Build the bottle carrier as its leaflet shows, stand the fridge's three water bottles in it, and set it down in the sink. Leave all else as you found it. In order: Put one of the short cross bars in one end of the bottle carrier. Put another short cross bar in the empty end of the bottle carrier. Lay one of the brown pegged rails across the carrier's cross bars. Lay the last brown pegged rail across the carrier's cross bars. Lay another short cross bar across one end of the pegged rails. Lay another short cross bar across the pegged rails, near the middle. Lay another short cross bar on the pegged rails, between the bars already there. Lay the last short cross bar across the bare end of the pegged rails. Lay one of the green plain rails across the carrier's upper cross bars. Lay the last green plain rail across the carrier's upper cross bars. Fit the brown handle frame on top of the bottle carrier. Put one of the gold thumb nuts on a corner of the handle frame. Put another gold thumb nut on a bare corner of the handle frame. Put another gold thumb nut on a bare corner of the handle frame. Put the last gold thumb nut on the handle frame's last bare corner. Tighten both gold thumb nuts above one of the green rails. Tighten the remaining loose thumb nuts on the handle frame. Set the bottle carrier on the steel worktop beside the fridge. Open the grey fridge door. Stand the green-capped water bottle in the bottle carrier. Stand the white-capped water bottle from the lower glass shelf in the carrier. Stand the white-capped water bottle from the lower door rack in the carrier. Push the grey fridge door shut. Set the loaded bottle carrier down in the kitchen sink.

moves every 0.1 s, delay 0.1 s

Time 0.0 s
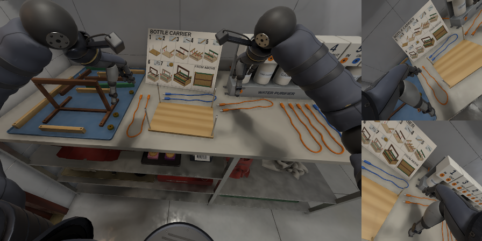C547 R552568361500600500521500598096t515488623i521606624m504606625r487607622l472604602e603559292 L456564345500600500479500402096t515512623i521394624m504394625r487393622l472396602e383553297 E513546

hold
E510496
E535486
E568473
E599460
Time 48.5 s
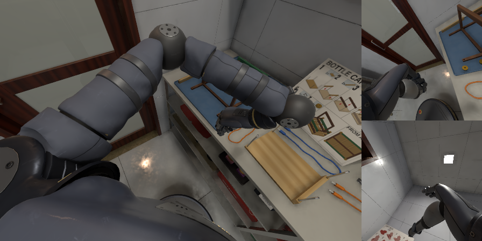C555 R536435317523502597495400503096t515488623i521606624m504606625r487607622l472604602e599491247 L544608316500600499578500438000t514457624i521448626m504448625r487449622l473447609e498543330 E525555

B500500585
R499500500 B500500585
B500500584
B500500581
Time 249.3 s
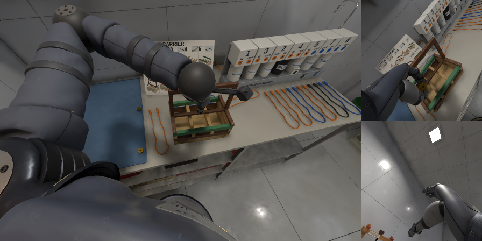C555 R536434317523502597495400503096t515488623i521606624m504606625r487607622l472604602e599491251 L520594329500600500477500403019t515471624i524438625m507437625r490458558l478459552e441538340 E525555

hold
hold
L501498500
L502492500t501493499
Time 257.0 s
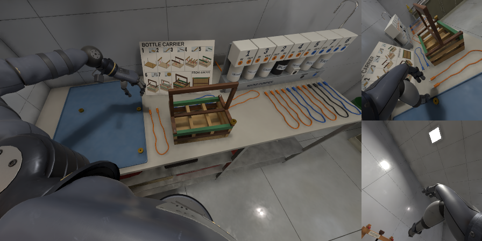C555 R536435317523502597495400503096t515488623i521606624m504606625r487607622l472604602e599491251 L446622374500600499403500475039t515481625i524426625m506426625r490460566l478460559e384552304 E525555

L486551515501504501500e518509523
L494549508e517512520
L498539502
L500525500
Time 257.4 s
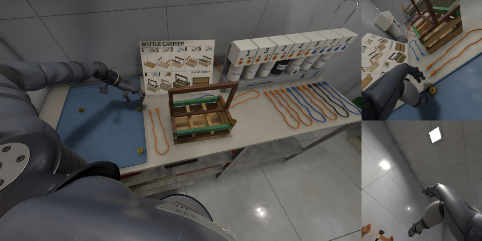C555 R536434317523502597495400503096t515488623i521606624m504606625r487607622l472604602e599491251 L440643380500600500402500480039t515481625i524426625m506426625r490460566l478460559e391554314 E525555

L500512499
hold
hold
hold
hold
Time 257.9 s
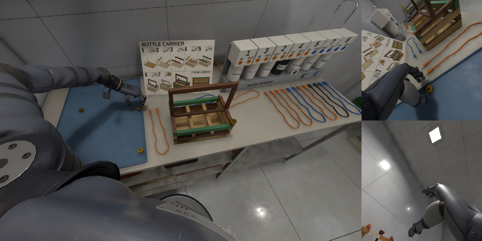C555 R536434317523502597495400503096t515488623i521606624m504606625r487607622l472604602e599491251 L440647380500600500402500479039t515481625i524426625m506426625r490460566l478460559e393557316 E525555

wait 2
L500505500
L500511500
L501515499499500499500
L501516500
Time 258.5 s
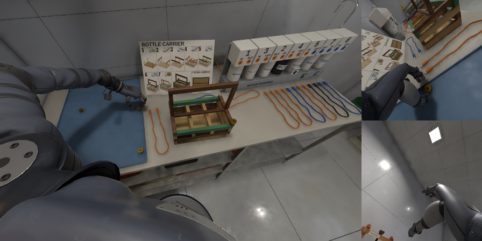C555 R536434317523502597495400503096t515488623i521606624m504606625r487607622l472604602e599491251 L440650380500600500402500479039t515481625i524426625m506426625r490460566l478460559e394558317 E525555

L501515500e504510501
L500511500e502510500
L499506499
L500502499
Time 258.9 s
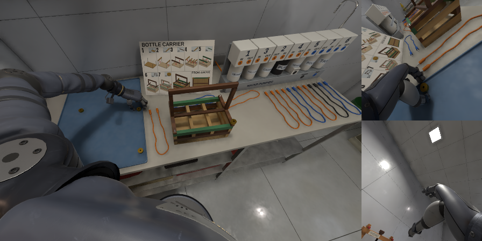C555 R536434317523502597495400503096t515488623i521606624m504606625r487607622l472604602e599491251 L441656380501600499402500479039t515481625i524426625m506426625r490460566l478460559e396562318 E525555

hold
hold
Lt500494500i500504500m500505500
Li500505500
Lt500494500i499500500m500501500
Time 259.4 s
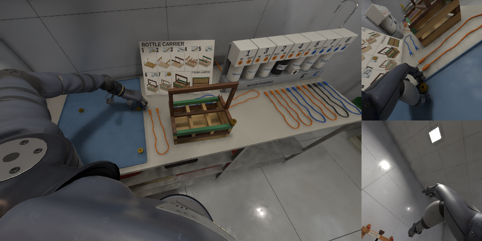C555 R536434317523502597495400503096t515488623i521606624m504606625r487607622l472604602e599491251 L441656379501600500402500479035t515478625i524427626m506427626r490460566l478460559e396562318 E525555

Lt500494500i500499500
Lt500494500
Lt499494500
Lt499495500
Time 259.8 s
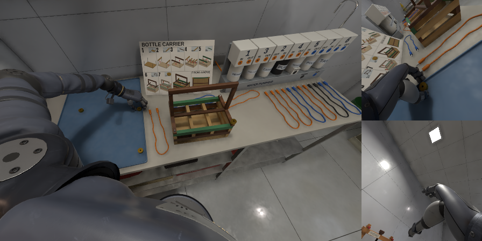C555 R536434317523502597495400503096t515488623i521606624m504606625r487607622l472604602e599491251 L441656379501600500402500479029t515470625i524426626m506427626r490460566l478460559e396562318 E525555

Lt500495500
Lt500499499i500501499
L500500500t501495498i499504499m500504499
Lt501493497i499505499m500505498r500500497l501500498
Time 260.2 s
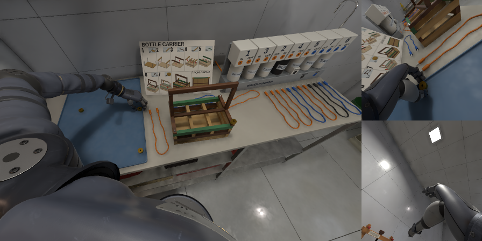C555 R536434317523502597495400503096t515488623i521606624m504606625r487607622l472604602e599491251 L441656379500600500402500479026t515468625i524426625m506427626r490460566l478460559e396562318 E525555

hold
Lr500500497l501500497
Lr500500497
Ll500500498
Lr500500497l500500498
